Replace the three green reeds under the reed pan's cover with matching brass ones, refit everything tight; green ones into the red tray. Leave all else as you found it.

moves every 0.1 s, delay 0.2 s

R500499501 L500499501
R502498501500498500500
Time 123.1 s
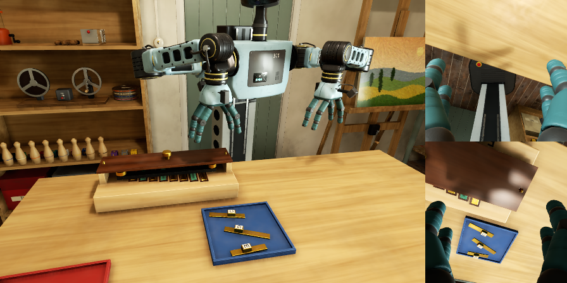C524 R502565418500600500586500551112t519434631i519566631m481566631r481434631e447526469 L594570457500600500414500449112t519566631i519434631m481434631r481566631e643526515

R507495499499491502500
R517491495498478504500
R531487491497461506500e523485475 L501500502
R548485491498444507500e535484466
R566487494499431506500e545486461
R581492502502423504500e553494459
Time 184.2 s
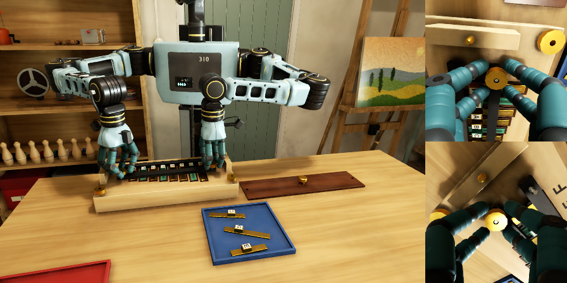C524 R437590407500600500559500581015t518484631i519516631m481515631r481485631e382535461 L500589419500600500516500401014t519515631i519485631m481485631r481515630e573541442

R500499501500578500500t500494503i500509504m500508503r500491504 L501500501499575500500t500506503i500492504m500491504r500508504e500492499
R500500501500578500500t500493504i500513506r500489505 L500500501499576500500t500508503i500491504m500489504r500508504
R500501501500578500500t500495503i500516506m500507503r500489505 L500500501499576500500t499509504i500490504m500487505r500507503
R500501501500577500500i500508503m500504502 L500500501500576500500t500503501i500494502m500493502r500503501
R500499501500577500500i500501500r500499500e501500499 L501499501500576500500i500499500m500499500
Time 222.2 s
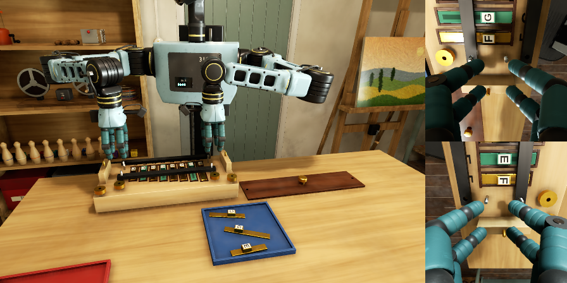C524 R434580414500600501519501402027t519479631i519522631m481521631r481480631e376530466 L501580426500600500482500598026t519521631i519479631m481479631r481521631e575537442

R502531490e507510495 L502531490
R501524498e503507498 L501524498
R500517501 L500516500
L500509501
hold
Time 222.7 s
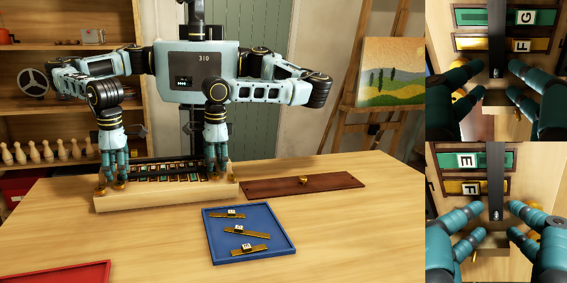C524 R435592406500600501519501402027t519479631i519522631m481521631r481479631e382534461 L502592419500600500482500598026t519521631i519479631m481479631r481521631e575540443

hold
hold
hold
R500500501t500510500i500494499m500495500r500510500 Lt500490500i500510500m500510500r500495500
R500501501 L500500501
Rt500504500i500494500m500495500r500505500 Lt500495500i500505500m500505500r500495500
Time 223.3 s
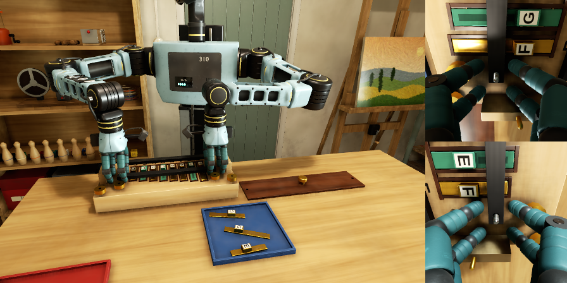C524 R435593406500600500519500402026t519479631i519521631m481521631r481479631e382535461 L502593419500600500482500598026t519521631i519479631m481480631r481521631e575542443

Rt500498500i500495500m500495500r500504500 Lt500501500i500500499m500504500r500495500
Ri500501500m500495500 Li500500499m500502500r500495500
Rt500503499i500496499m500497499r500503499 Lt500495498i500507497m500505498r500496498
Rt500511497i500486495m500488495r500512495 L501500501t500488496i500517494m500513494r500488494
Rt500516493i500477489m500481489r500520489 Lt500483493i500525489m500521489r500480490
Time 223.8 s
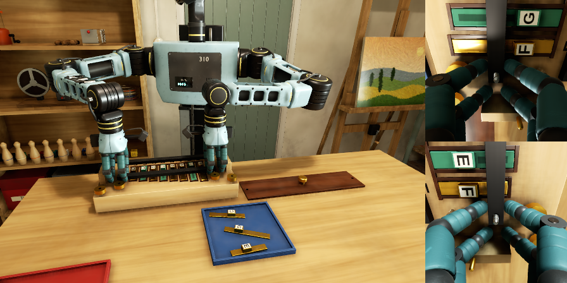C524 R435594406500600500519500402017t519483631i519517631m481513631r481488631e382535461 L502594419500600500482500598016t519516631i519483631m481489631r481513631e575542443

Rt500517492i500475487m500480489r500521488 Lt500482492i500527487m500519489r500481490
Ri500474487r500517490
Rt500516493
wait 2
L500499501
R500497501 L500497501
R500495501 L500495501
R501491501 L500492501
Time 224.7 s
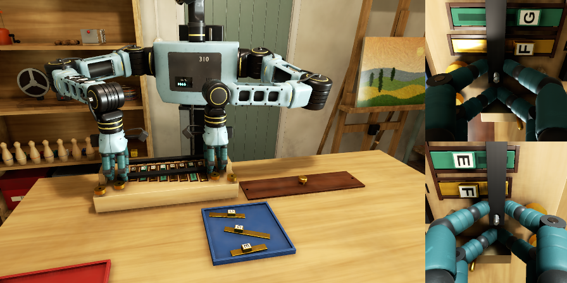C524 R435594406500600500519500402012t519487630i519515631m481506628r481496628e382535461 L502594419500600500482500598012t519513631i519485631m481496628r481507628e575542443

R501489501 L500489501
R501486501 L501486501
R500484501 L500484501
R500482501 L500483501
R500482502 L500483502
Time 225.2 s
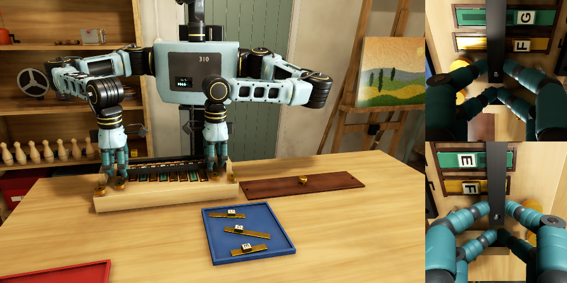C524 R435590406500600500519500402012t519487630i519515631m481506628r481496628e382534461 L502590419500600500482500598012t519513631i519485631m481496628r481507628e575541443

R499485508 L499485508
R498488516 L498488517
R495492531 L495492532
R492495545 L493495545
R491501552e475499528 L491501552
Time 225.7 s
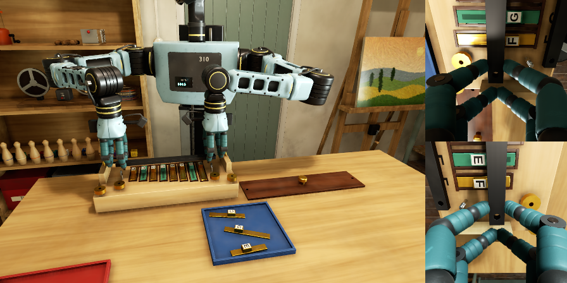C524 R435584409500600500519500402012t519487630i519515631m481506628r481496628e380532462 L502584422500600499482501598012t519513631i519485631m481496628r481507628e575538442

R491507551e475500530 L492507550
R494517539 L494517538e498508500
R496524524 L497524523e499509501
R499523512 L499523511
R500517504 L500517504
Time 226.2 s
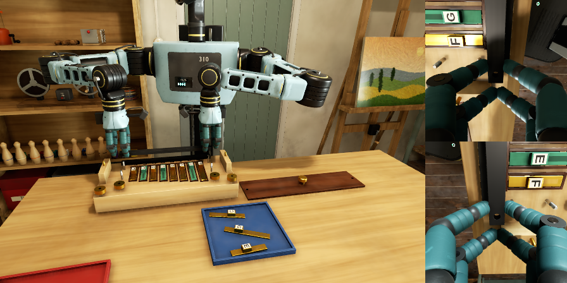C524 R431586427500600499519499402012t519487630i519515631m481506628r481496628e371532473 L498587440500600499482501598012t519513631i519485631m481496628r481507628e574540442

R500509502 L500509502
hold
hold
hold
hold
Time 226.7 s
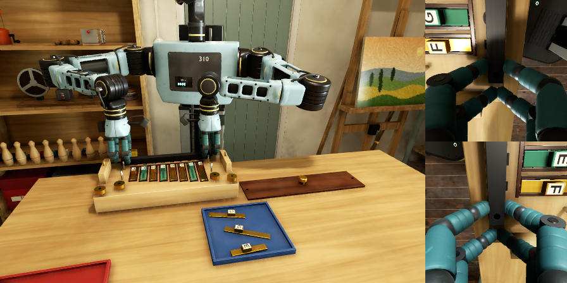C524 R431592429500600500519500402012t519487630i519515631m481506628r481496628e370534475 L498592441500600500482500598012t519513631i519485631m481496628r481507628e574542442

Rt500508497i500486494m500492496r500508496 L501499501t500491497i500514495m500508496r500492496
R501498501t500499500i500499500m500499500r500499500 L501498501t500499500i500499500m500501500r500501500
R501494501t500498500i500502500m500502500r500498500 L501494501t500502500i500498500m500498500r500502500
R501489501t500496500i500504500m500504500r500496500 L501490501t500504500i500496500m500496500r500504500
R501481501t500495500i500506500m500508501r500491501 L501482501t500507500i500495500m500490501r500507501
R500476501500499500500t500495500m500509502r500489502 L501476501m500488502r500509502
R500476500500494500500i500502500m500509502r500490502 L502474501t500503500i500498500m500489502r500508502
R501479497500487500500r500493502 L505475500r500506502
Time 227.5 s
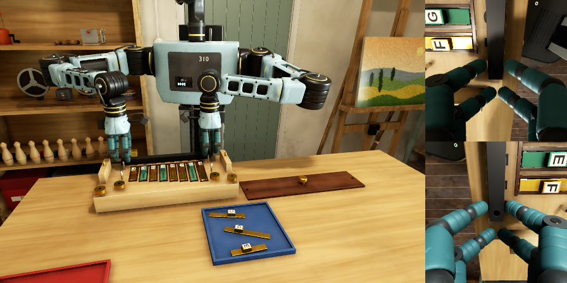C524 R431589429500600500519500402021t519482630i519519631m481511628r481491628e370533475 L498589441500600500482500598021t519518631i519481631m481491628r481511628e574541442

R502476494500474500500m500504501 L510470500m500495501r500504501
R503471490500461500500t500500501m500503501r500497501 L515462499m500497501
R503464487500450500500 L518455499e514471505
R504459484500444500500e505492491 L519453499e515467507
R504459484500443501500e512486485 L516461500
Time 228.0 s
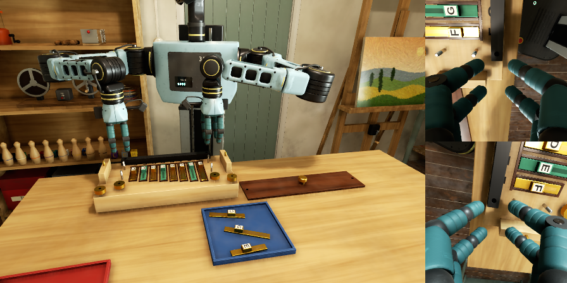C524 R431579427500600500542500409026t519479631i519521631m481520630r481480631e371530473 L500577441500600499482501598026t519521631i519479631m481480630r481520631e576536442

R504462485500446501500e512486486 L511471500
R503470488500457501500e510487489 L506484500
R502479492500469500500e508491492 L503492500
R501488496500483500500 L501497501
hold
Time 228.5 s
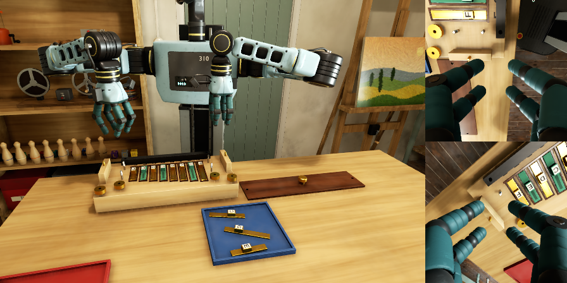C524 R432564420500600500593500463026t519479631i519521631m481521631r481479631e375525468 L506563441500600499482501598026t519521631i519479631m481479631r481520631e581526445

hold
hold
hold
R500499503498507501500t500499500i500501500m500501500r500499500
R499499505497516501500
R498499509494532503500m500501500r500499500
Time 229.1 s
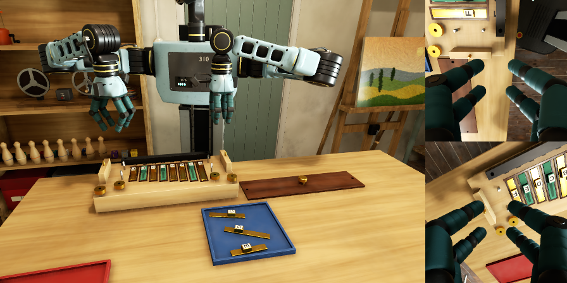C524 R433561419500600500597500477026t519479631i519521631m481521631r481479631e376523467 L507562441500600500482500598026t519521631i519479631m481479631r481520631e580526445

R498500512493546504500
R498500515492557506500
R498500516492564508500e502490499
R498500516493567510500e507479496
R497499516495569512500e512468494
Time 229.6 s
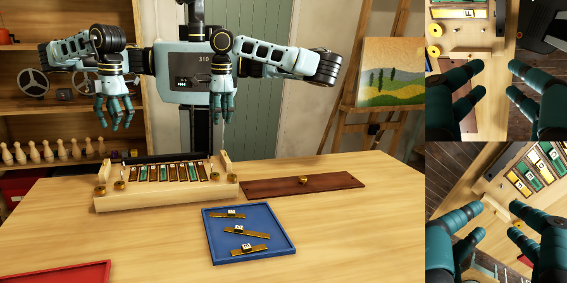C524 R432561422494600494577501436028t519478631i519522631m481522631r481478631e374523469 L506562441500600500482500598026t519521631i519479631m481479631r481520631e580526445

R497499516497569513500e517459494
R496499515499569513500e519461494
R496499514502567512500e520465495
R496499513503562511500e516477495
R497499511504550508500e511487496
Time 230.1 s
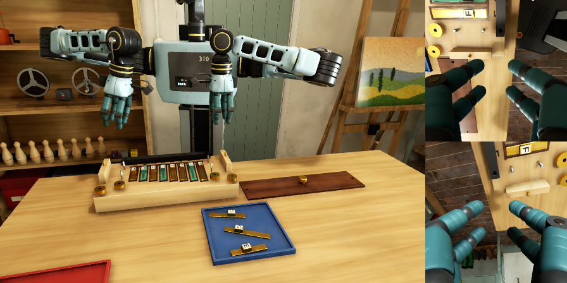C524 R430561429474597503492501400028t519478631i519522631m481522631r481478631e379511467 L507562441500600500482500598026t519521631i519479631m481479631r481520631e580526445

R498499508503536506500e507491498
R498499505502521503500e504494499
R499499503
hold
hold
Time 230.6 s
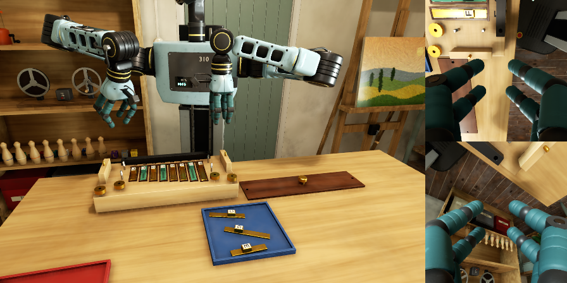C524 R429561433473593525431500427028t519478631i519522631m481522631r481478631e384504466 L506562441500600500482500598026t519521631i519479631m481479631r481520631e580526445

hold
B500499502
B499497509
B498494519
B498490529
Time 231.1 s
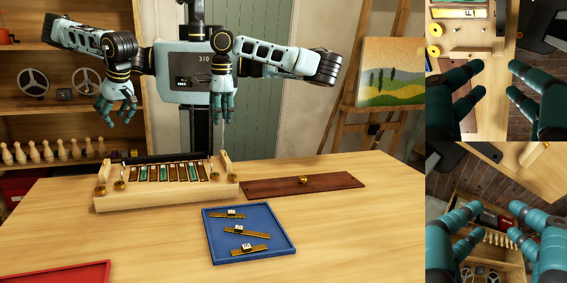C524 R429561433473593526430500429028t519478631i519522631m481522631r481478631e384503466 L507562441500600500481500598026t519521631i519479631m481479631r481520631e581526445

B497486539
B497483548
B496481557
B496478564
B495476570
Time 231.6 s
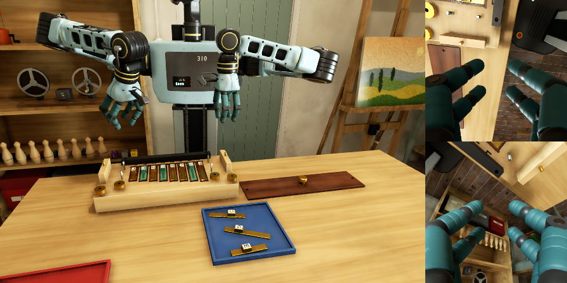C524 R435561428470593522440500420028t519478631i519522631m481522631r481478631e385503456 L511562446500600500468500595026t519521631i519479631m481479631r481520631e584526458

B495474575
B495473579
R500500501 B496472582
B496471583
B495471583
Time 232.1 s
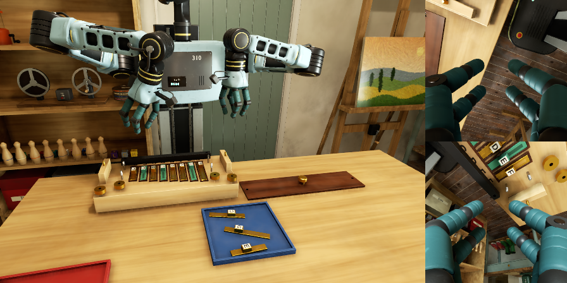C524 R450561421465593514463500407028t519478631i519522631m481522631r481478631e394503435 L518562458500600500444500583026t519521631i519479631m481479631r481520631e585526488

B495472582
B495473580
B495474576
B495475571
B496477565
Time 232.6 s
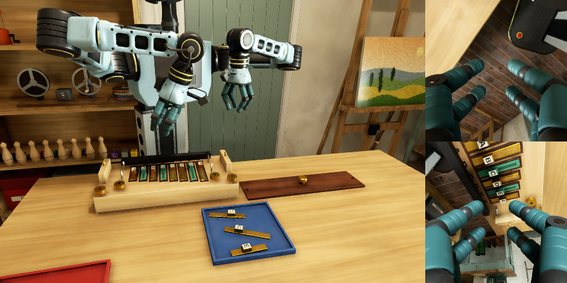C524 R468561417463593503492500400028t519478631i519522631m481522631r481478631e411503415 L522562473500600500422500563026t519521631i519479631m481479631r481520631e577526521

B497480558
B497483550
B497486541
B497490531
B498493521
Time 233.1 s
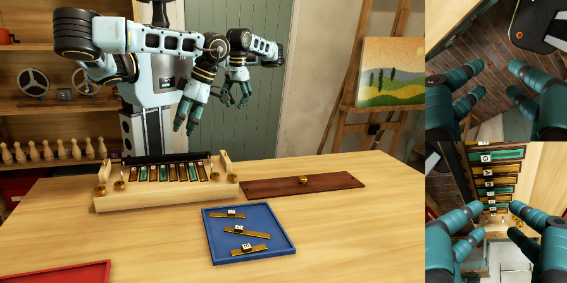C524 R481561418463593495514500401028t519478631i519522631m481522631r481478631e427503403 L522562484500600500411500545026t519521631i519479631m481479631r481520631e565526545

B499496511
hold
hold
hold
hold
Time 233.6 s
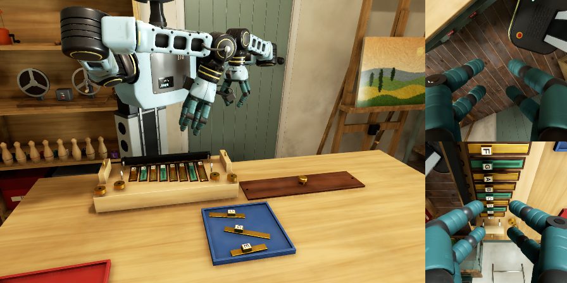C524 R484561418463593493519500402028t519478631i519522631m481522631r481478631e432503400 L522562487500600500408500540026t519521631i519479631m481479631r481520631e560526551

hold
hold
R497506502
R494513504
R489524507
R485532508
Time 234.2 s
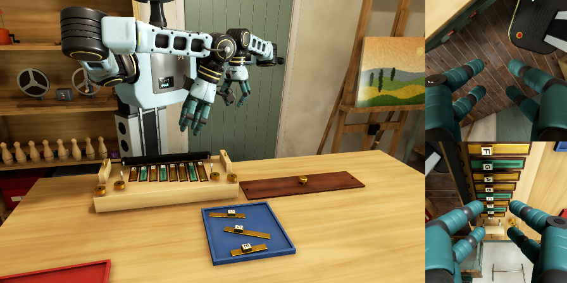C524 R484562419463593493519500402028t519478631i519522631m481522631r481478631e432504400 L522562487500600500408500540026t519521631i519479631m481479631r481520631e560526551

R485531508500501500500
R488526507
R493515505
hold
hold
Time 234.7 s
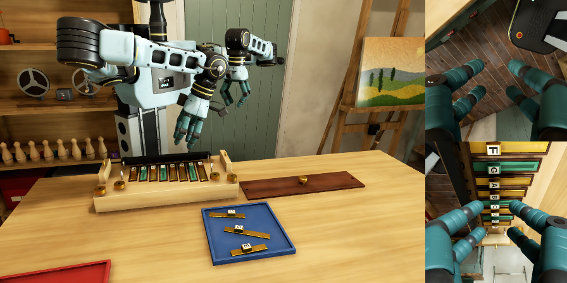C524 R479573421463593493518500402028t519478631i519522631m481522631r481478631e430508398 L522562487500600500408500540026t519521631i519479631m481479631r481520631e560526551

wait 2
Rt500498501i500502501m500503501r500497501
Rt500487503i500513503m500513503r500487503
Rt500472503i500528503m500529503r500471503
Rt500463499i500537500m500538500r500462500
Rt500469496i500532497m500533497r500467497
Rr500480496
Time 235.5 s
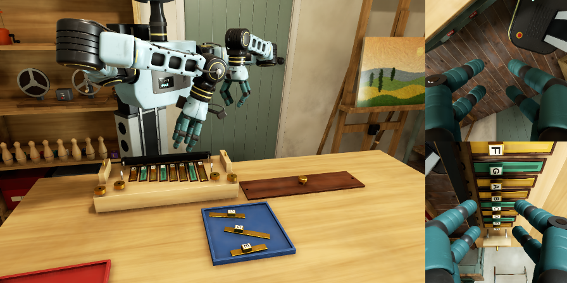C524 R479574422463593493518500402053t519465635i519534634m481534634r481467634e429509397 L522562487500600500408500540026t519521631i519479631m481479631r481520631e560526551

Rt500493498
hold
hold
R499502501t500512500i500489500m500488500r500512500
R499505500
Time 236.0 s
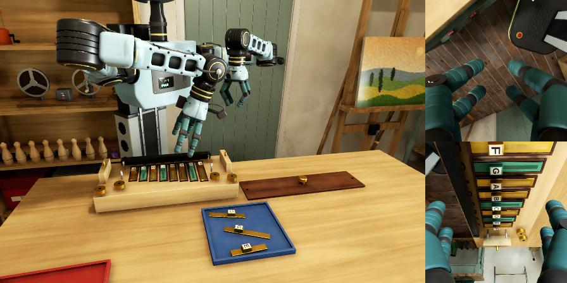C524 R479574422463593493518500402112t519434631i519565631m481566631r481435631e429509397 L522562487500600500408500540026t519521631i519479631m481479631r481520631e560526551

R499511500t500511500i500489500m500489500r500511500
R499516500t500511499i500490499m500490499r500510499
R499520501t500512497i500490499m500489499r500511499
R499523501t500512492i500490496m500489495r500511494e505506499
R499523501t500517483i500488488m500487488r500513487
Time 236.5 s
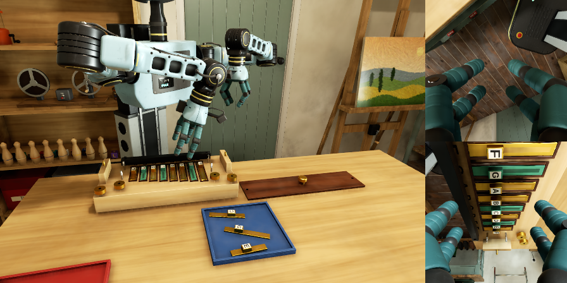C524 R479578422463593493518500402083t519451631i519550632m481551631r481450631e430510397 L522562487500600500408500540026t519521631i519479631m481479631r481520631e560526551

R499521501t500515484i500483482m500483482r500516482
R499517501t500511488i500486484m500486485r500514485
R500511501t500508493i500489488m500490489r500510489
R500506501t500503497i500492493m500492493r500508494
Rt500502498i500494496m500494496r500502497
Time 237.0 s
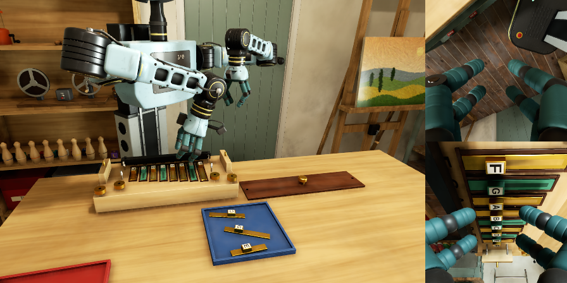C524 R479587422463593493518500402040t519473612i519530614m481529614r481471614e432513397 L522562487500600500408500540026t519521631i519479631m481479631r481520631e560526551

Rt500502499i500498498m500498498r500503498
Rt500500499i500501499m500501499r500500499
Rt500504499i500497498m500497498r500504498
Rt501500500i500499500m500499500r500501500
R499503500t500503499i500495498m500495498r500505498
R499508500t500500501i500499501m500500501r500500501
R499515500
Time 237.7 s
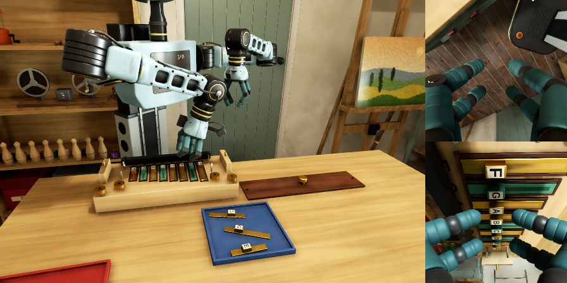C524 R479588422463593493518500402028t519478609i519522609m481522609r481478609e432513397 L522562487500600500408500540026t519521631i519479631m481479631r481520631e560526551

R499521501i500501501r500499501
R499521501
R499516501
R500510501
hold
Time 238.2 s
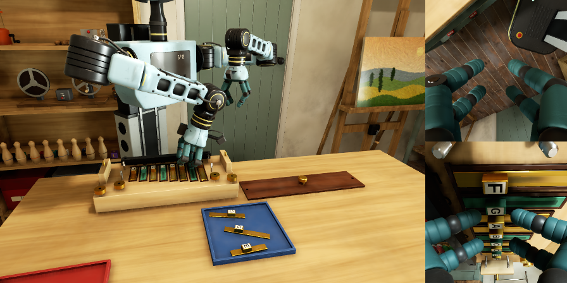C524 R479595422463593493518500402027t519478610i519522609m481522609r481478609e434516396 L522562487500600500408500540026t519521631i519479631m481479631r481520631e560526551

hold
Rt500499500
hold
R499501500
Rt500504501i500496501m500495500r500505500
R499502500
Rt500504501i500496501m500495500r500505500
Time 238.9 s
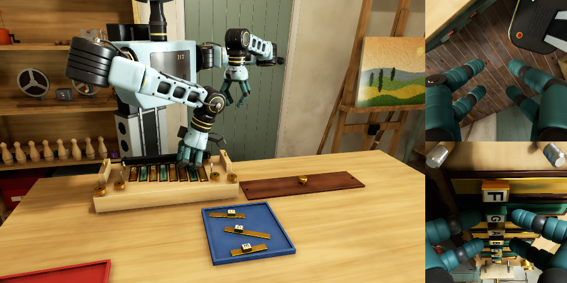C524 R479596422463593493518500402027t519478608i519521608m481522609r481478609e434517396 L522562487500600500408500540026t519521631i519479631m481479631r481520631e560526551

R499503500t500505501i500495501m500495500r500505500
R499504500m500495500r500505500
Rt500499500i500501500m500495500r500505500
Ri500501500m500495500r500505500
Rm500495500r500505500
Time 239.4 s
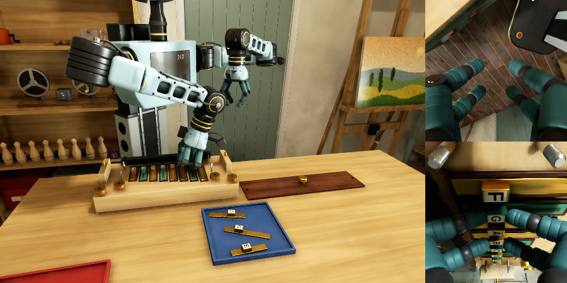C524 R479596422464593493518500402016t519484609i519517609m481515609r481485609e434517396 L521562488500600500408500540026t519521631i519479631m481479631r481520631e560526551

Rm500495500r500505500
Rm500495500r500505500
Rm500495500r500505500
Rt500506497i500491495m500491492r500509492
Rt500512491i500482486m500483482r500516482
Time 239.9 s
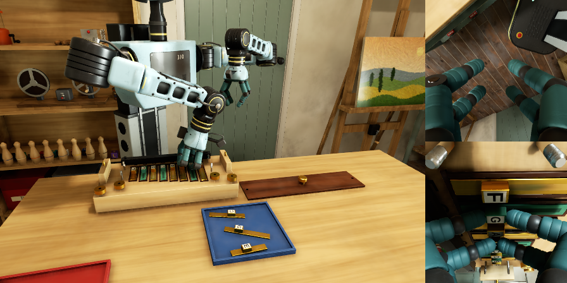C524 R479597422464593493518500402017t519483607i519516608m481508609r481492609e434518396 L521562487500600500408500540026t519521631i519479631m481479631r481520631e560526551

Rt500516487i500477478m500479474r500521474
Ri500478479m500480476r500519477
R499499501t500516488i500478480r500520479
R499496501m500480478
R499494501501500501500
R499493501502500500500t500513490i500480483m500482482r500517483
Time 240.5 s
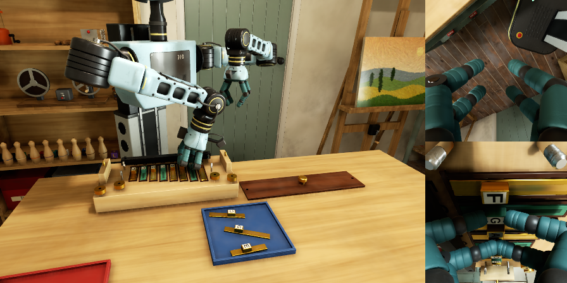C524 R479597422464593493518500402013t519485606i519514606m481505607r481496606e434518396 L522562487500600500408500540026t519521631i519479631m481479631r481520631e560526551

R499494501502500500500t500513491i500481484m500483484r500516485
R499495501t500514489i500479481m500481481r500518482
Rt500515487i500477477m500480477r500520478
hold
hold
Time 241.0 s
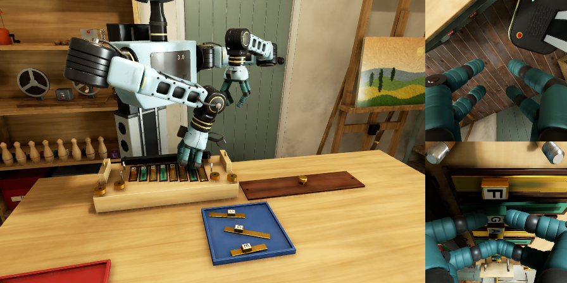C524 R479596422463593495518502402013t519485607i519514608m481505607r481496606e433517396 L522562487500600500408500540026t519521631i519479631m481479631r481520631e560526551

R499497502
R499496503501500500500
R499496505500500499500
R499496506499500499500
R499496508498500499500
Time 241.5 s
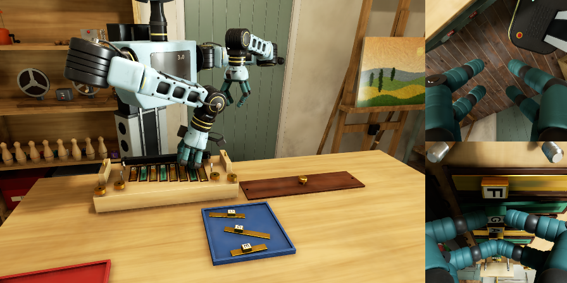C524 R479595422462592496518503402013t519485607i519514608m481505607r481496606e433517396 L522562487500600500408500540026t519521631i519479631m481479631r481520631e560526551

R498496508497500499500
R498496508
R498496506t500514489i500478478m500481479r500518480
R499492503t500511492i500481482m500483483r500516484
R499486502t500509495i500484487m500487488r500513489e499491502
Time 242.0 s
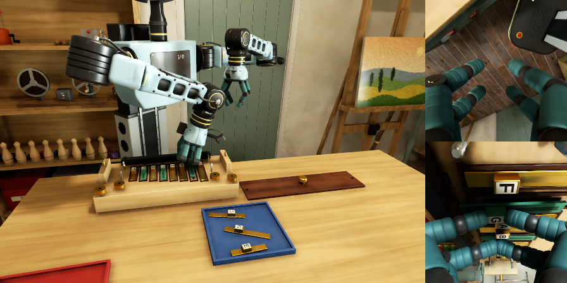C524 R478594424463593493518500402012t519486606i519514608m481505607r481496606e434517396 L521562488500600500408500540026t519521631i519479631m481479631r481520631e560526551

R500480499t500508496i500485489m500488490r500511491
R499478497500499500500t500510494i500483486m500486487r500514488
R496482491500496500500t500512491i500481482m500484483r500516484
R491489484500493500500t500514490i500479480m500482481r500518482
R483494471500486500500t500515488i500478477m500480478r500519479
